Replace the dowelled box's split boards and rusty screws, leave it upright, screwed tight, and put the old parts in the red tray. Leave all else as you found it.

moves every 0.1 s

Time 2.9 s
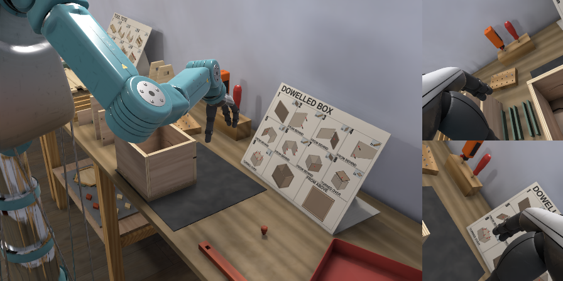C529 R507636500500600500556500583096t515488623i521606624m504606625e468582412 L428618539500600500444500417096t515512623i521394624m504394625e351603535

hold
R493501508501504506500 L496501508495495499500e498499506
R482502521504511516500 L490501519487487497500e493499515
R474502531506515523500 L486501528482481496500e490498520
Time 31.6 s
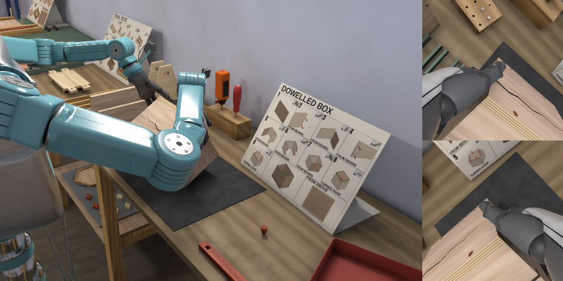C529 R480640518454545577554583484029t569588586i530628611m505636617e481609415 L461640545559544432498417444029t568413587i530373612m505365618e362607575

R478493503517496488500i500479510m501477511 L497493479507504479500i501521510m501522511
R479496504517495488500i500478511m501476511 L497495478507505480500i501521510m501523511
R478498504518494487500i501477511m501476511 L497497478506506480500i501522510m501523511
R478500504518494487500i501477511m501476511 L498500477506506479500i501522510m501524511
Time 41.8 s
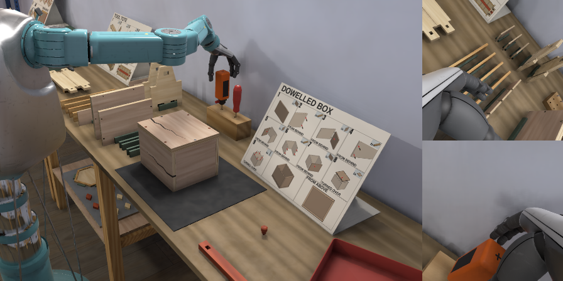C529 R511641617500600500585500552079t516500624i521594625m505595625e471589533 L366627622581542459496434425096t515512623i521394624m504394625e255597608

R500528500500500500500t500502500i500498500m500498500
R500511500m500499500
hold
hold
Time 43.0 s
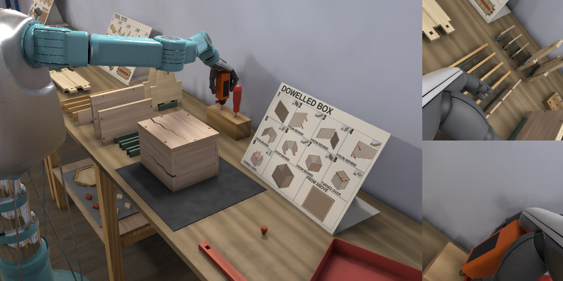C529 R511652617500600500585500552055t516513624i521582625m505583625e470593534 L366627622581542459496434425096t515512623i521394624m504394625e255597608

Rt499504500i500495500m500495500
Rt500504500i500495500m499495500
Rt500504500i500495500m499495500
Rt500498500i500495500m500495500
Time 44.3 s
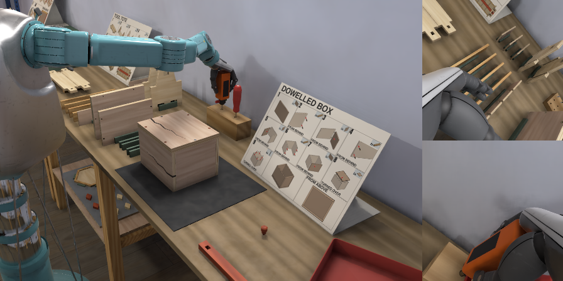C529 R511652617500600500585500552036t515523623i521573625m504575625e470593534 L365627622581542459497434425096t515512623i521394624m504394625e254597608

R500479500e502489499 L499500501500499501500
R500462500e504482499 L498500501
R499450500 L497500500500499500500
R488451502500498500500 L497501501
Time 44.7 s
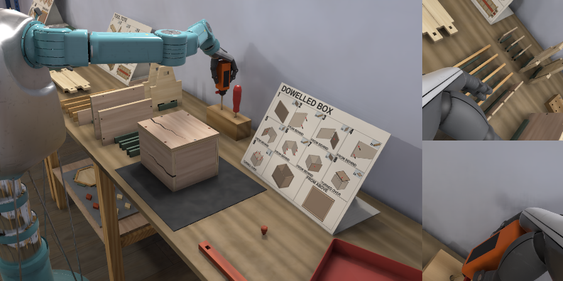C529 R511640617500600500585500552036t515522624i521572625m505574625e471588533 L365627622581543460498434425096t515512623i521394624m504394625e254597607

R469462507500493500500 L498500501500499500500
R456473509499489500500 L498500501
R451477510499487501500 L498500501500499500500
R450476511500487501500 L498500501500498500500
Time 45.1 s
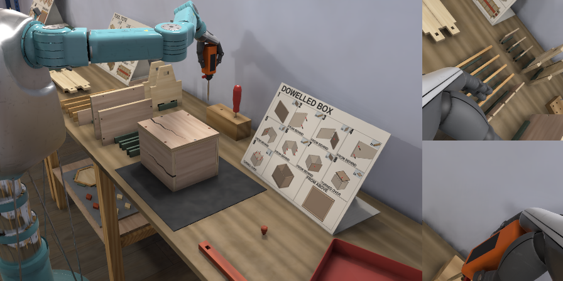C529 R496627620500600500577500563036t515522624i521572625m505574625e472584531 L364627623582543461499434425096t515512623i521394624m504394625e253597607

R450476511500487500500e498492506 L499500501
R450476511500487500500e497490509 L499500501500499501500
R450477510500488501500e496491511 L498501501
R450477510500488501500e495493513 L498501501500499500500
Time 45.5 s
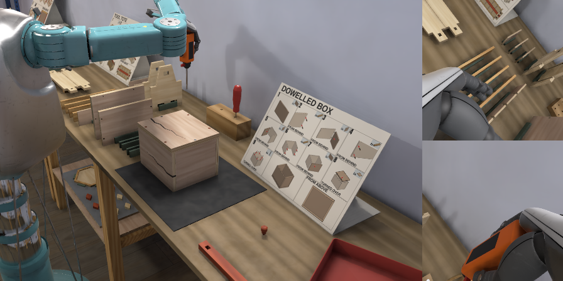C529 R475617625500600500565500576036t515522624i521572625m505574625e471581534 L364627624582543463501434425096t515512623i521394624m504394625e253597607

R450476511500487501500e493491516
R451477510500487500500e492489517 L498500501500499500500
R451476510500488500500
R451477510499488500500 L498501501500499501500
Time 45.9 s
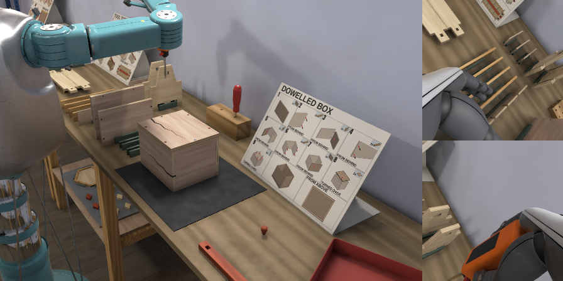C529 R454608629500600500550500587036t515522624i521572625m505574625e468577541 L363628624583543464502434425096t515512623i521394624m504394625e253597607

R450477511500487501500
R450481510500487500500 L498500501500499500500
R448486510500487500500
R447492510500487500500e483492522 L498500501500499500500
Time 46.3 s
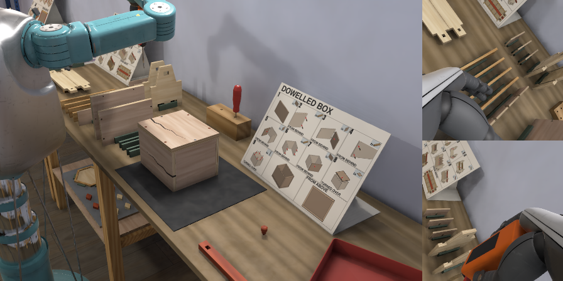C529 R433600633500600500533500595036t515522624i521572625m505574625e462573551 L362628624583544465503434425096t515512623i521394624m504394625e252597607

R446497511500486501500 L499500501
R446499511500486501500
R446499511500486500500
R446499511500487500500
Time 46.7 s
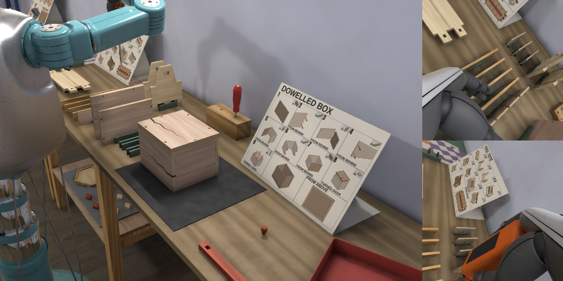C529 R413599638500600499515501599036t515522624i521572625m505574625e453572561 L362628625583544465504434425096t515512623i521394624m504394625e252596607

R446499511500487500500e473495522
R447499511500486500500
R447498511501486500500
R458500508500489501500
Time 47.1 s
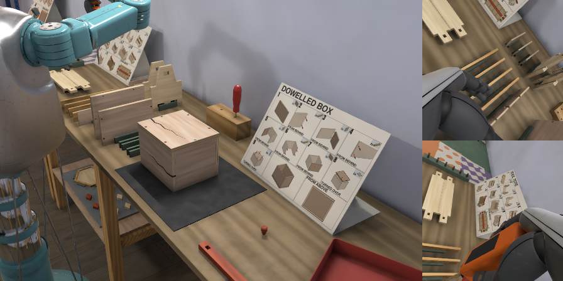C529 R387599643501600499493501600035t515522624i521572625m505573625e440571571 L362628625583544465504434425096t515512623i521394624m504394625e252596606

R479499504
hold
L501499499
R501499500501500500500
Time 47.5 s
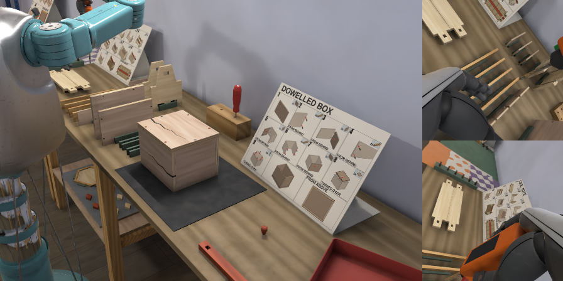C529 R382599644500600499488501599035t515522624i521572625m505573625e437571573 L362628625583544465504434425096t515512623i521394624m504394625e252596606

hold
hold
Rt504536487i499475492 B499499499
B496496492
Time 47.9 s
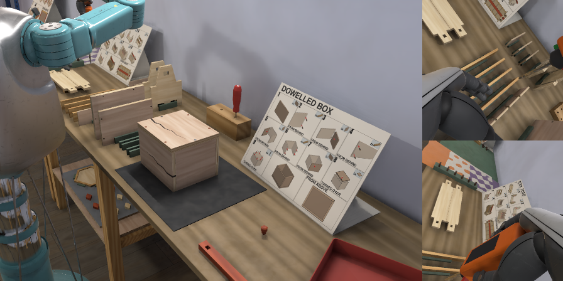C529 R382600644500600500488500599035t515522624i521572625m505573625e437571572 L362628625583544465504434425096t515512623i521394624m504394625e252596606

R500498499 B491489480
R501498498 B485482466
B478475452
B473470441
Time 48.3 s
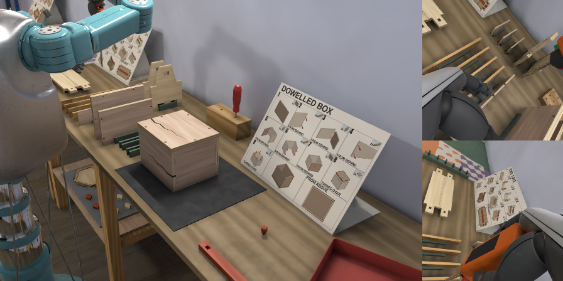C529 R399600632500600499498501600035t515522624i520572625m505573625e447571555 L378628614579543457496434425096t515512623i521394624m504394625e267596606

B469466434
B466464430
B465464428
B466465429
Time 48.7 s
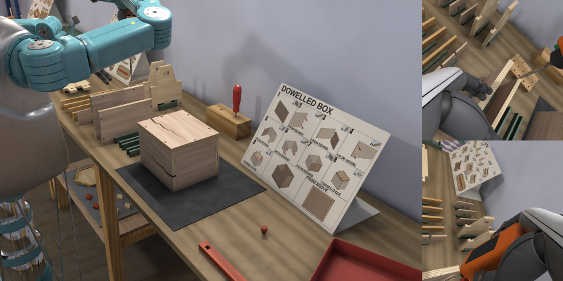C529 R434599597500600500519500598035t515522624i520572625m505573625e464571512 L409628585568544442481434428096t515512623i521394624m504394625e298596601

B469467433
B473470440
B477475451
B483481463
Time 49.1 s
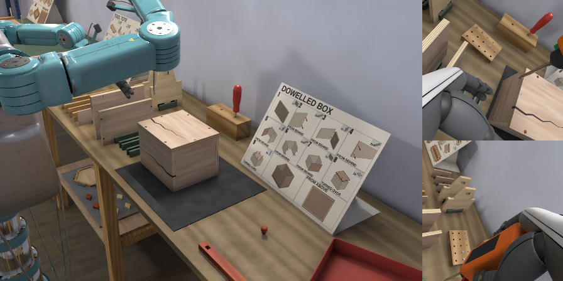C529 R457599562500600500537500593035t515522624i520572625m505573625e471571474 L430628555557544430468434432096t515512623i521394624m504394625e324596591

B489488476
hold
hold
hold
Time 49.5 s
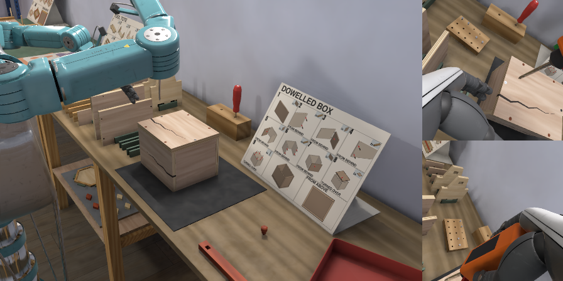C529 R460599554500600500541500591035t515522624i520572625m505573625e471571465 L434628548554544428465434434096t515512623i521394624m504394625e330596588

hold
hold
hold
hold
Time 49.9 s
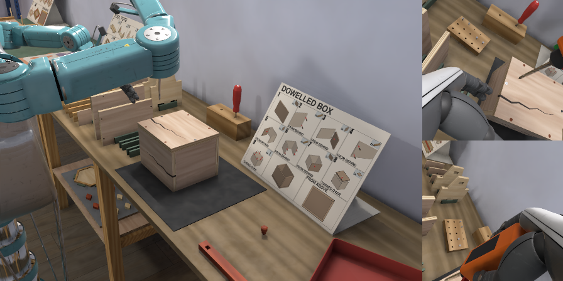C529 R460599554500600500541500591035t515522624i520572625m505573625e471571465 L434627548554544428465434434096t515512623i521394624m504394625e329596588

hold
R499504500500507500500 L500493505505499495500
R499508500500513500500i500475492m499487496 L501485511509497489500
R499506501500511500500 L501482514511497486500
